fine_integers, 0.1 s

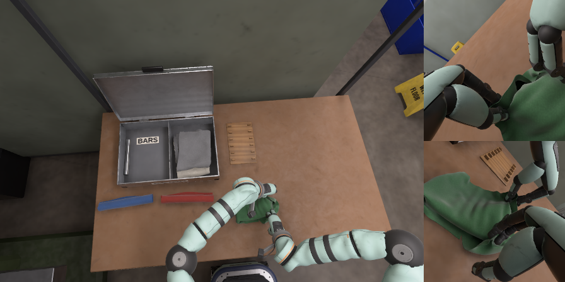R 453 -56 896, 0 -1 -100, 100 -9 0, 38, tips 13 14 105, 18 65 106, 4 64 105. L 568 -59 908, 1 -5 -100, -21 98 -5, 0, tips 13 -31 105, 18 -42 105, 4 -38 106. Base. Camera 447 172 1891, 34 -3 -94, -9 -100 0
45309,-5618,89647,23108,21196,-19,3825,1314,1364,10465,1798,6458,10557,383,6441,10490,56790,-5871,90765,3254,-31233,844,0,1283,-3099,10474,1814,-4169,10538,376,-3842,10569,0,0,0

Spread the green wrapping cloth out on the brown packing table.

45321,-5619,89100,23110,21195,-20,3818,1308,1377,10466,1801,6447,10559,331,6385,10491,56792,-5865,90760,3255,-31232,844,0,1777,-6583,8565,1491,-1974,9328,444,-2652,9836,-8,-13,0
